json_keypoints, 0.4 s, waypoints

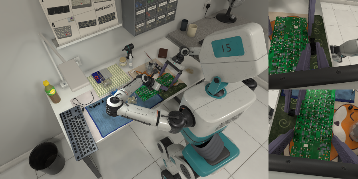R 472 -26 16, -7 51 -86, 99 13 0, 119. L 393 35 33, -9 -73 -68, -96 -13 26, 16. Base. Camera -220 591 1021, 56 -28 -78, -46 -89 -1
{"right": {"points": [480.3, -87.3, 119.5, 403.1, -35.8, 16.4, 540.9, -17.1, 16.4]}, "left": {"points": [403.5, 122.4, 114.2, 375.9, 32.6, 37.4, 410.6, 37.5, 27.8]}, "base": [0.0, 0.0, 0.000]}

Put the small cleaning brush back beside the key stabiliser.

{"right": {"points": [480.2, -87.1, 118.6, 406.1, -35.2, 15.4, 537.9, -17.4, 15.5]}, "left": {"points": [401.7, 121.7, 126.4, 377.9, 32.4, 48.5, 404.8, 36.2, 41.1]}}
